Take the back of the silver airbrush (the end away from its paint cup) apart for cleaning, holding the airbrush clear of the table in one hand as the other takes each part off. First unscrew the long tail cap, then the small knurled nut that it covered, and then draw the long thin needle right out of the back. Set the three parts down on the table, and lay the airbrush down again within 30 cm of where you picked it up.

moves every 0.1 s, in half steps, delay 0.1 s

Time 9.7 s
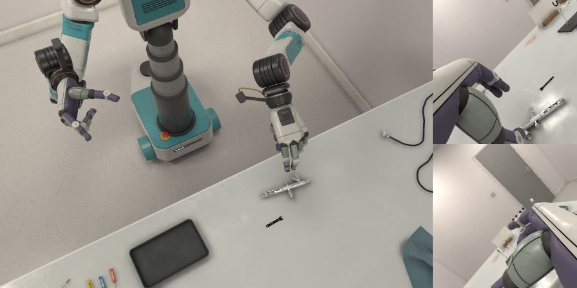C563 R432688362592505462462496408065t515490622i516603619m507536587r491531578l481532570e377762433 L540729357514594469475534591059t515490622i523415623m507415623r491469578l481468570e552726465

L518518488512500503500
L527528481519500506500
L529534477523498507500
L529540479526498505500
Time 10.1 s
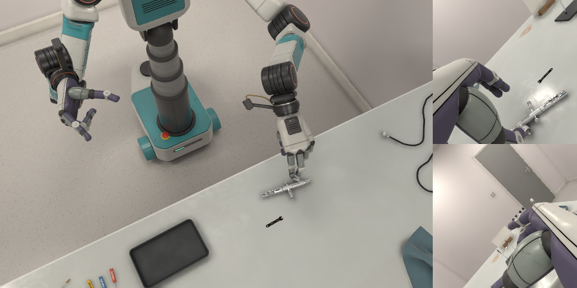C563 R432688362592505462462496408065t515490622i516603619m507536587r491531578l481532570e377762433 L544734354511597479474523594059t515490622i523415623m507415623r491469578l481468570e551724463

L527546481524500505500
L522548485521500507500
L518550488519498506500
L511546491514498504500
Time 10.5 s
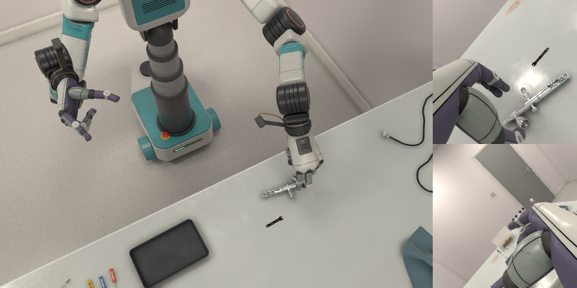C563 R432688362592505462462496408065t515490622i516603619m507536587r491531578l481532570e377762432 L550744351506600497472504596059t515490622i523415623m507415623r491469578l481468570e546719456

L505540495
L504530501
L502520502
L500510500
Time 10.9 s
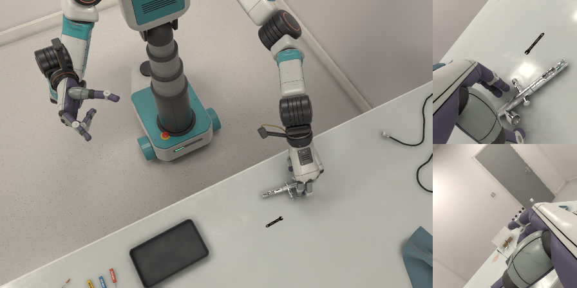C563 R432688362592505462462496408065t515490622i516603619m507536587r491531578l481532570e377762432 L551753350505600502472500596059t515490622i523415623m507415623r491469578l481468570e543720453

L498508500
L500506500
hold
hold
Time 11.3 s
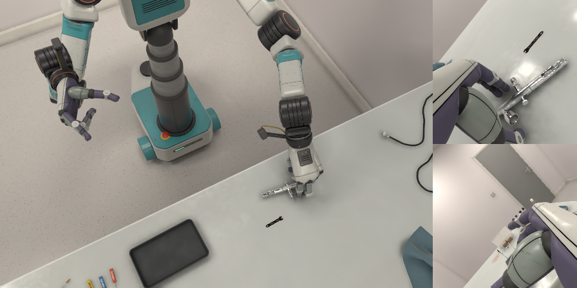C563 R432688362592505462462496408065t515490622i516603619m507536587r491531578l481532570e377762433 L551754350505600501472500596060t515490622i523415623m507415623r491469578l481468570e543720453

Lt500499500i500498500
L498502500t500496500i500501500m500504500
L498498498t500495500i500502500m500505500
L501498496m500505500
Li500502500m500505500
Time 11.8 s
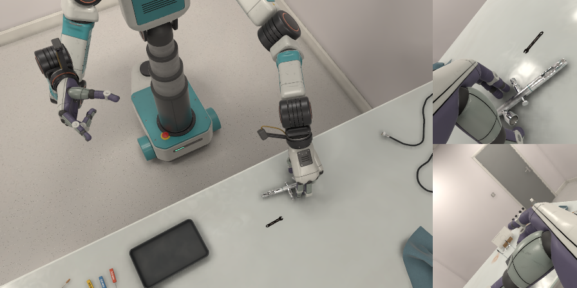C563 R432688362592505462462496408065t515490622i516603619m507536587r491531578l481532570e377762433 L551754349505600502472500596054t515487622i523416623m507419623r491469578l481468570e543720453

Lt500498500m500505500
Lt500498500i500502500m500505500
Lt500498500m500505500
Lt500497500m500505500
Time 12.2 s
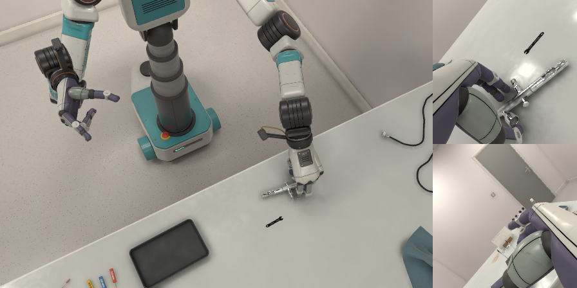C563 R432688362592505462462496408065t515490622i516603619m507536587r491531578l481532570e377762432 L551753349505600501472500596048t515484622i523418623m507425623r491469578l481468570e543720453

Lm500505500
Lt500497500i500501500m500505500
Lt500497500m500505500
Lt500496500m500505500
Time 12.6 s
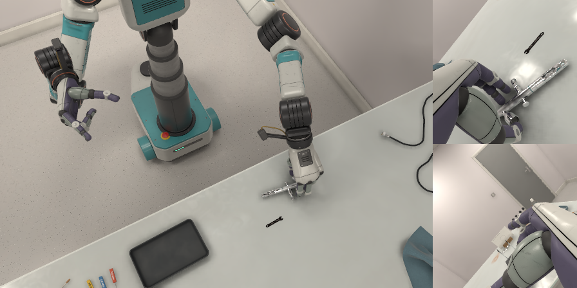C563 R432688362592505462462496408065t515490622i516603619m507536587r491531578l481532570e377762432 L551753349505600501472500596041t515482622i523419623m507432623r491469578l481468570e543720453

Lt500495500i500501500m500505500
Lt500495500m500505500
Lt500495500m500501500
Lt499500500
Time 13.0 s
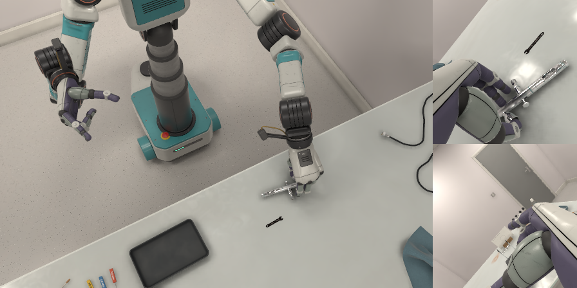C563 R432688362592505462462496408065t515490622i516603619m507536587r491531578l481532570e377762432 L551753349505600501472500596035t516478622i523420623m507436624r491469578l481468570e543720453

hold
Lt500496499i500498500m499505499
Lt501490498i500501500m499507498r500501497l501500498
Lt501485496i500503500m499508497r500501496l502501496
Lt500487497r500501496
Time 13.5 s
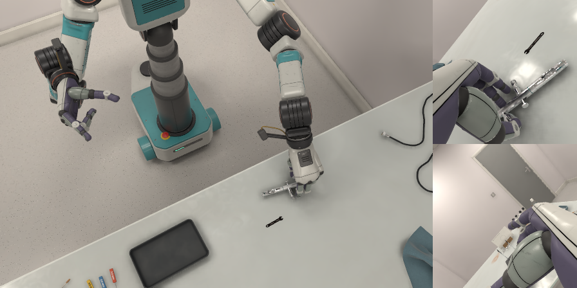C563 R432688362592505462462496408065t515490622i516603619m507536587r491531578l481532570e377762433 L551753349505600501472500596032t516475622i523420623m506437623r492469577l482468569e543720453

Lt500489497m500509497r500501496l502500496
Lt499495499i500499500m500508497r500501496l502500496
Lt499498500i500497500m500507498r500501496l501500496
Lr500501496l501500497
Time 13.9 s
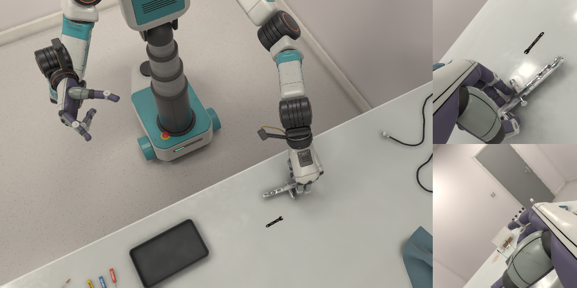C563 R432688362592505462462496408065t515490622i516603619m507536587r491531578l481532570e377762432 L551753349505600501472500596030t516473622i523422623m506436624r492470572l483469564e543720453

Lt498497499r500500496
Lt499494498i500500499
Lt499492498i500502500m500507497r500500497l500500499
Lr500500496l500500498
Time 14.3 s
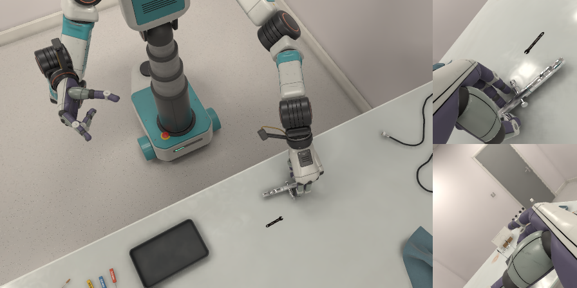C563 R432688362592505462462496408065t515490622i516603619m507536587r491531578l481532570e377762432 L551753349505600501472500596031t516475622i523420623m506437624r492471569l483469561e543720453

Lt499490498i500503500m500509497l500500497
Lt499491498r500500496
Lr500500496
hold
